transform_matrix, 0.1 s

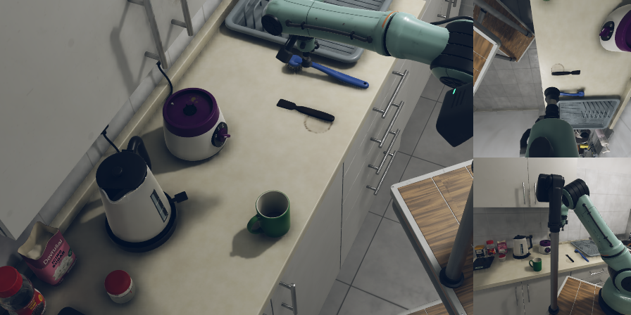R 570 360 334, -1 -1 -100, 57 82 -1, 40. Camera -424 697 1408, 60 -9 -80, -28 -95 -11
matrix: -0.823 0.567 -0.012 0.570 0.567 0.823 -0.006 0.360 0.007 -0.011 -1.000 0.334; gripper: 0.040

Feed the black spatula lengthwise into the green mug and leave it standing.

matrix: -0.808 0.588 -0.020 0.601 0.589 0.808 -0.016 0.358 0.007 -0.025 -1.000 0.291
